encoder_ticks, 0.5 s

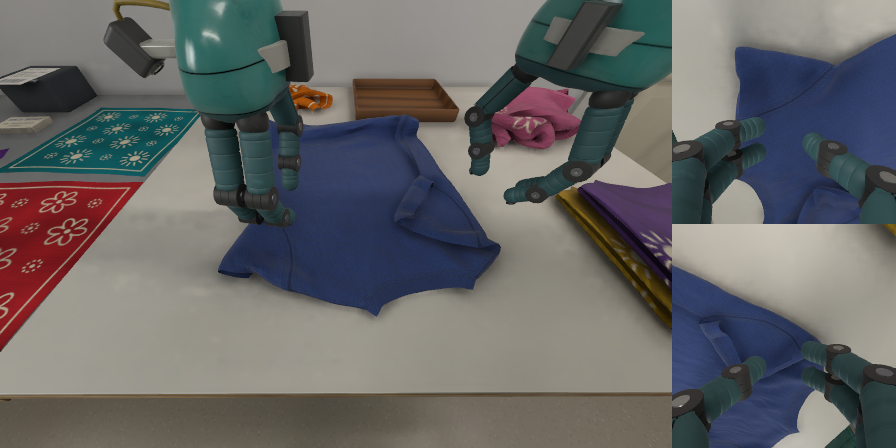R joints 76 62 -75 117 -97 78 35, 392 -172 893, 2 4 -100, -81 -59 -4, 28, tips 0 -23 146, 12 22 147, -12 22 147. L joints 84 43 -79 115 -100 80 78, 365 53 890, 3 -3 -100, 98 -19 4, 29, tips 0 24 145, 12 -23 147, -12 -22 147. Torso joints 487. Base. Head 0 48. Camera 187 0 1043, 67 0 -74, 0 -100 0
2917,2752,1198,3379,942,2940,2449,28,0,-23,146,12,22,147,-12,22,147,2998,2536,1148,3353,909,2964,2938,29,0,24,145,12,-23,147,-12,-22,147,487,0,0,2048,2048,2594

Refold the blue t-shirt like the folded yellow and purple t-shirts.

2904,2736,1150,3435,895,2931,2459,28,0,-23,146,12,22,147,-12,21,147,2987,2464,1108,3374,875,2972,3084,27,0,23,145,12,-22,147,-12,-23,147,487,0,0,2048,2048,2594
